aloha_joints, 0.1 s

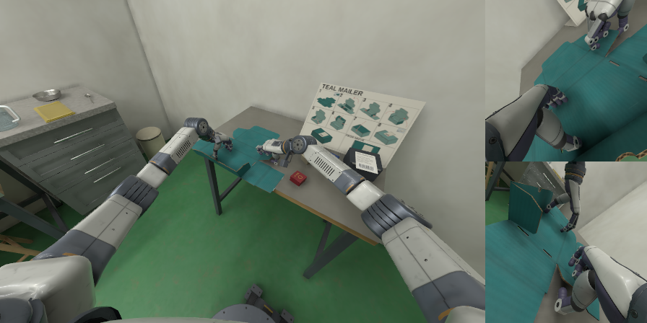R joints 60 21 -60 63 77 -43 -38, 715 -41 814, 28 14 -95, 46 85 26, 30, tips 16 16 107, 16 79 107, 6 44 75, -9 40 66, -21 39 60. L joints 57 21 -39 58 55 -65 -19, 729 172 816, 1 0 -100, -81 58 -1, 78, tips 15 2 124, 21 -90 125, 4 -93 125, -13 -92 122, -28 -93 108. Torso joints 624. Base. Head 6 44. Camera 126 7 1341, 72 8 -69, 11 -99 0
[0.999, 0.363, -0.683, 1.008, 0.966, -1.127, -0.333, 0.81, 0.015, 0.002, 0.124, 0.021, -0.090, 0.125, 0.004, -0.093, 0.125, -0.013, -0.092, 0.122, -0.028, -0.093, 0.108, 1.047, 0.362, -1.045, 1.102, 1.348, -0.748, -0.669, 0.32, 0.016, 0.016, 0.107, 0.016, 0.079, 0.107, 0.006, 0.044, 0.075, -0.009, 0.040, 0.066, -0.021, 0.039, 0.060, 0.624, 0.000, 0.000, 0.000, 0.111, 0.761]

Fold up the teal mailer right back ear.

[0.982, 0.353, -0.687, 0.963, 0.970, -1.100, -0.364, 0.77, 0.015, -0.003, 0.125, 0.020, -0.090, 0.125, 0.004, -0.093, 0.125, -0.012, -0.092, 0.122, -0.028, -0.093, 0.108, 1.098, 0.304, -1.084, 1.077, 1.239, -0.739, -0.591, 0.32, 0.016, 0.016, 0.107, 0.016, 0.079, 0.107, 0.006, 0.044, 0.075, -0.010, 0.040, 0.066, -0.021, 0.039, 0.060, 0.623, 0.000, 0.000, 0.000, 0.112, 0.760]
